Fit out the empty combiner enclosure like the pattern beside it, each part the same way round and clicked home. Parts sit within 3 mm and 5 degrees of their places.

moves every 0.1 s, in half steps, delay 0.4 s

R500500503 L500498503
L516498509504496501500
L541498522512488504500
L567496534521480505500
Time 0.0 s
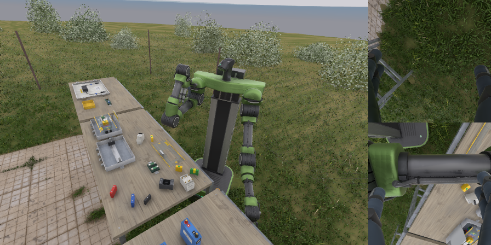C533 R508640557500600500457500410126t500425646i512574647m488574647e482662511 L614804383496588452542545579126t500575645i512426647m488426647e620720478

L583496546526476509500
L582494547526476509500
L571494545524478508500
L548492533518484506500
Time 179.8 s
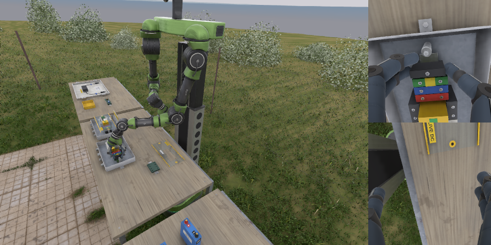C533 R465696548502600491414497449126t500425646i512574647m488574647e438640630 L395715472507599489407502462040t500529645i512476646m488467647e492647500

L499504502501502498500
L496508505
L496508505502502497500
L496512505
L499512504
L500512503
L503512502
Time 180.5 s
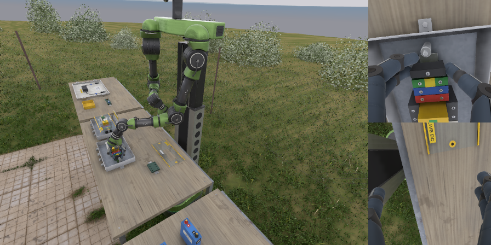C533 R465696548502600491414497449126t500425646i512574647m488574647e438640630 L395716472507599490407503463040t500529646i512476646m488468647e491647500

L502510501
L502508501
L502504501
L502502501
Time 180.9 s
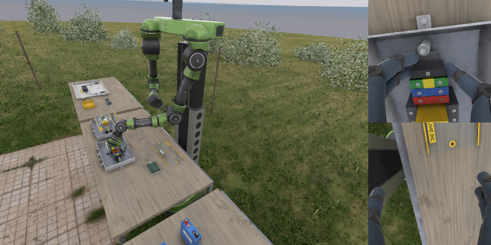C533 R465696548502600491414497449126t500425646i512574647m488574647e438640630 L394718473508599490407504463040t500529646i512476646m488468647e489646500

hold
hold
L504498501t500495499m500508498
L506498502t500498500m500503500
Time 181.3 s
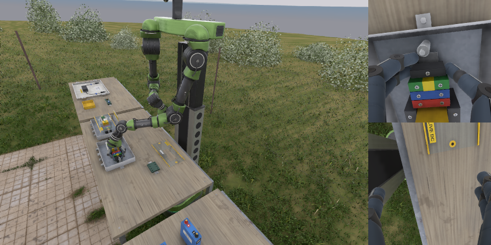C533 R465696548502600491414497449126t500425646i512574647m488574647e438640630 L394719473508599490407504463040t500529646i512476646m488468647e489646500

Lt500501500m500499500
Lt500502500i500498500m500498500
L503492502t500503500i500496500m500497500
L504482501t500504500i500495500m500496500
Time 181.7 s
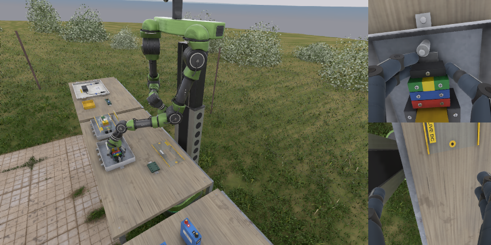C533 R465696548502600491414497449126t500425646i512574647m488574647e438640630 L394720473508599490407504463040t500529646i512476646m488468647e489646500

L506466499t500508500i500488501m500493500
L508456499m500497500
L521462505504500505500t500504500
L537476514510498510500i500496500
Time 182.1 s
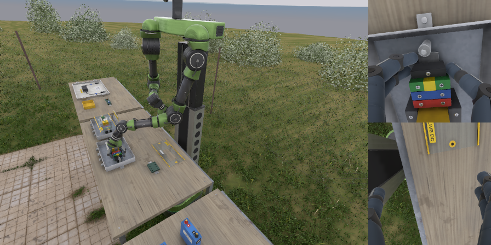C533 R465696548502600491414497449126t500425646i512574647m488574647e438640630 L394719473508599490407504463044t500532646i512475646m488466647e490646500

L550496524515498513500
L550508527515496513500
L536510522513498509500
hold
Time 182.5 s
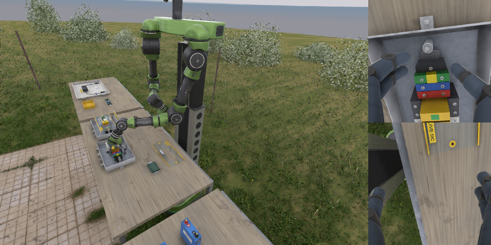C533 R465696549502600491414497449126t500425646i512574647m488574647e438640630 L395713473508599491407504463059t500539646i512464647m488461647e492647501

L506502505
L502500501500500500500
L502500501
hold
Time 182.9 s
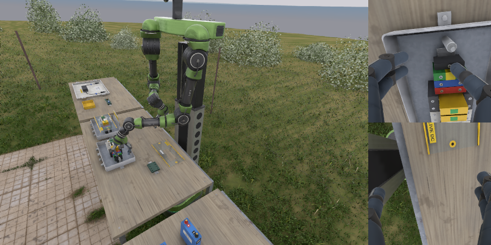C533 R465696549502600491414497449126t500425646i512574647m488574647e438640630 L403714477501600499407500462060t500539646i512462647m488461647e503649502

hold
L503500502
L503504502
L502508501
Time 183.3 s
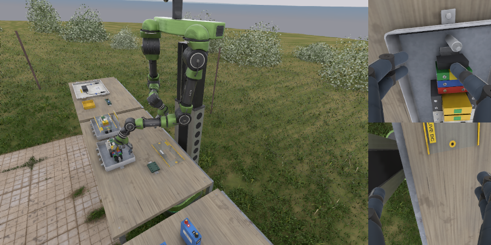C533 R465696548502600491414497449126t500425646i512574647m488574647e438640630 L403714478500600500407500462060t500539646i512462647m488461647e504649502

L502512501
L504512501501500498500
L506512502502500497500
L509516501502500494500
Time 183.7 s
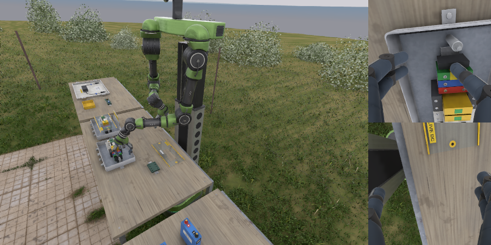C533 R465696548502600491414497449126t500425646i512574647m488574647e438640630 L403714478500600500407500462060t500539646i512462647m488461647e504649502

L509520501
L510524503503500492500t500499500
L512526501504500491500
L513530502505500489500
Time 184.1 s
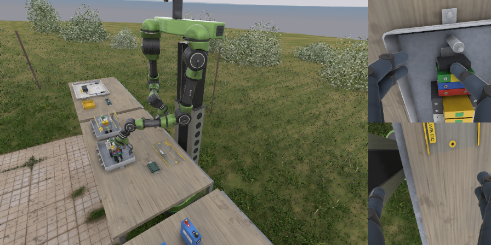C533 R465696549502600491414497449126t500425646i512574647m488574647e438640630 L403716478500600500407500462061t500540646i512462647m488461647e503649502

L515534503504500488500
L516540502505500486500
L518544503506500485500t500499502
L520548503507500483500
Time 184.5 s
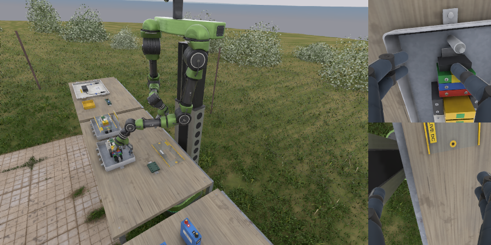C533 R465696549502600491414497449126t500425646i512574647m488574647e438640630 L403716478500600500407500462061t500540645i512462647m488461647e503649502

L522552504507500480500t500498503
L497502498500500500500
hold
Lt500497503
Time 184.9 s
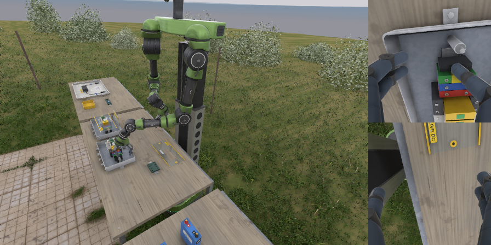C533 R466696549502600491414497449126t500425646i512574647m488574647e438640630 L403716478500600500407500462061t500540644i512462647m488461647e503649502

hold
hold
L504506501t500503500
Lt500504500
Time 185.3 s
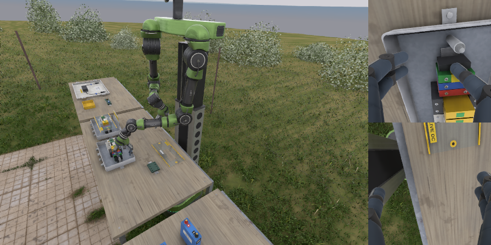C533 R465697549502600491414497449126t500425646i512574647m488574647e438640630 L403716478497600499408497462059t500538646i512462647m488461647e504650503

hold
Rt500508500i500492500m500492500 L509490494502498497500t500504500
Rt500512500i500488500m500488500 L519458481501492498500
R500498500t500511500i500489500m500489500 L539434459500480500500t500503499
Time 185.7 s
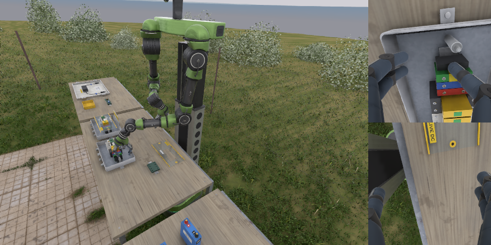C533 R465696549502600491414497449126t500425646i512574647m488574647e438640630 L403716478499600500407499462057t500536647i512462647m488461647e503650502

Rt500510499i500490499m500490499 L570428435500466500500t500500499
R504504481t500511500i500489500m500489500 L597440415500456500500
R507516446502504501500t500511500i500489500m500489500 L612452401500448500500
R507528401506504502500t500512500i500488500m500488500 L614464395498442499500
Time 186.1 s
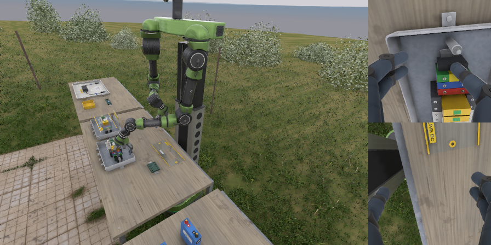C533 R465696548502600491414497449113t500434646i512564647m488564647e438640630 L404712476499600500408500460061t500540647i512462647m488461647e504650502

R507534364506502502500t500511500i500489500m500489500 L616472392500438497500
R507538344508498503500t500511500i500489500m500489500 L615478390500438497500
R507540334508494503500t500512500i500488500m500488500 L616482392500436497500
R507540337508490503500t500512500i500488500m500488500 L616484392500434497500
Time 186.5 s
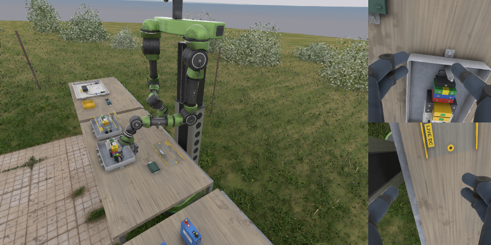C533 R465698544502600491414497450088t500447646i512552647m488552647e438642627 L419702462499600500421499438061t500540646i512462647m488461647e513650504

R506540346506488502500t500512500i500488500m500488500 L618488393500434497500
R505538370506488502500t500502500i500498500m500498500 L614490398500434497500
R506538403504490501500t500506499i500495499m500495499 L608492403500438497500
R505532439t500502500i500499500m500499500 L593498417500446497500
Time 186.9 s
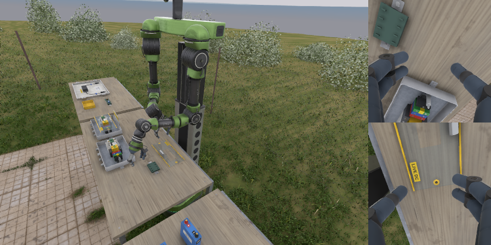C533 R466705518501600496414499449060t500461646i512538647m488538647e442649601 L438699444499600501448500414061t500540646i512462647m488461647e519650506

Rt500506499i500495499m500495499 L573508434500458497500
Rt500503500i500497500m500497500 L548512458497472498500
Rt500503500 L525508479497486498500
R499500504t500507498i500495499m500495499
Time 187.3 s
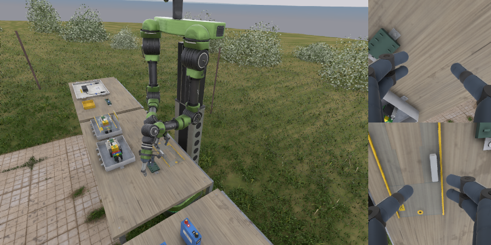C533 R467711497500600501418500443045t500469645i512531647m488531647e444649575 L457697427500600502483501401061t500540646i512462647m488461647e518650507

Rt500499500i500499500m500499500
hold
Rt500496501
hold
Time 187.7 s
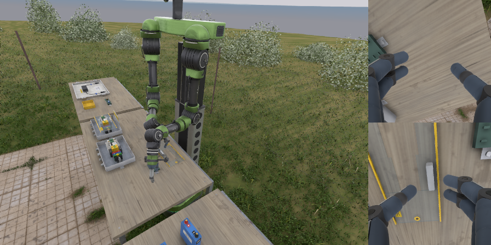C533 R467713495500600500418500443037t500473645i512527646m488527646e445649570 L465699419500600501499501400061t500540646i512462647m488461647e517650505

hold
L499498504
R499500504
L499498504
hold
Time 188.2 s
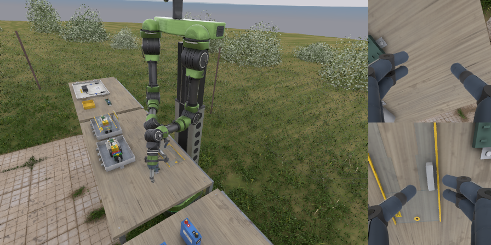C533 R467713495500600500418500443037t500472645i512526646m488526646e445649570 L465699419501600501499501400061t500540646i512462647m488461647e517650505

hold
R500520500t500504500i500497500m500497500
R500540500i500496500m500496500
R500552500t500505500i500496500m500496500
R500548500t500504500i500496500m500496500
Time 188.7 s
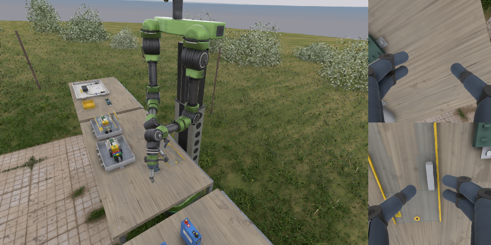C533 R467713495500600500418500443037t500472645i512526646m488526646e445649570 L465699419501600501499501400061t500540646i512462647m488461647e517650505

R499538502t500504500i500496500m500496500
R500526503t500504500i500496500m500496500
R500516503497498500500t500504500i500496500m500496500
Rt500504500i500496500m500496500
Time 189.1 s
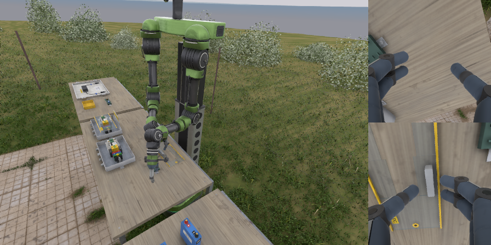C533 R467720494500600500418500443028t500477645i512522646m488522646e445648569 L465699419501600501499501400061t500540646i512462647m488461647e517650505

Rt500504500i500496500m500496500
R500500503500500500500t500504500i500496500m500496500
Rt500504500i500496500m500496500
Rt500504500i500496500m500496500
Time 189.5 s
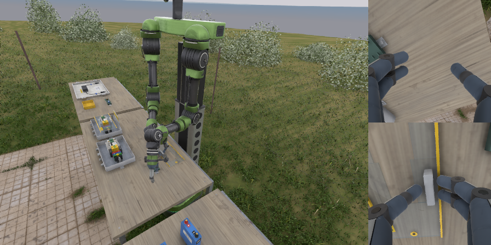C533 R467724494500600500419500442018t500482645i512517646m488517646e445648568 L465699419501600501499501400061t500540646i512462647m488461647e517650505

Rt500504500i500496500m500496500
Rt500501500i500499500m500499500
Rt500513494i500490496m500490496
Rt500525485i500481490m500481490
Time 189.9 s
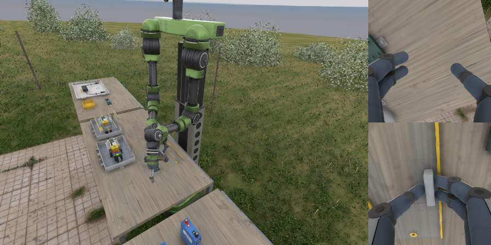C533 R467724494500600500419500442011t500486645i512514646m488514646e445648568 L465699419501600501499501400061t500540646i512462647m488461647e517650505

Rt500533478i500474486m500474486
Rt500531479
Rt500530480
Rt500530481i500474486m500474486
R499478502
R499444502500498500500
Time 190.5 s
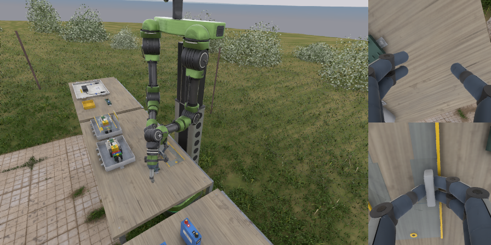C533 R467724494500600500419500442005t500489644i512512646m488512646e445648568 L465699419501600501499501400061t500540646i512462647m488461647e517650505

R490412503491496499500
R482398507475496497500
R469400512457492498500
R455410514442482502500
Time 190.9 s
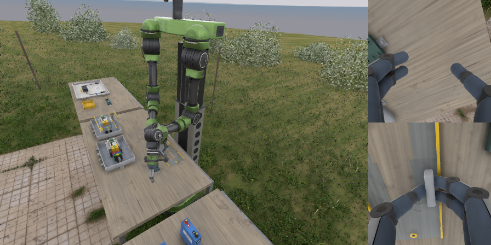C533 R467723494500600500419500442005t500489644i512512646m488512646e445648568 L465699419501600501499501400061t500540646i512462647m488461647e517650505

R445426514437466511500
R441440514443450520500
R440454511456436530500
R444464509467430538500
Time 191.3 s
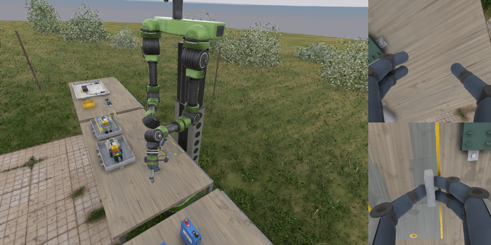C533 R464707494501599484421491440005t500489644i512512646m488512646e444650577 L465699419501600501499501400061t500540646i512462647m488461647e517650505

R448474507477426542500
R451478506484424545500
R452482507490424547500
R454484509495424548500
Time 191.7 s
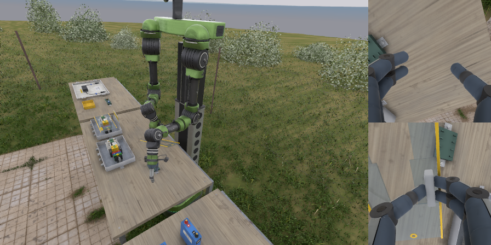C533 R452696496500588452448459425005t500489644i512512646m488512646e443650595 L464699420501600501499501400061t500540646i512462647m488461647e517650505

R455486507499424549500
R454486506505424548500
R452488505511424550500
R450488503516426549500
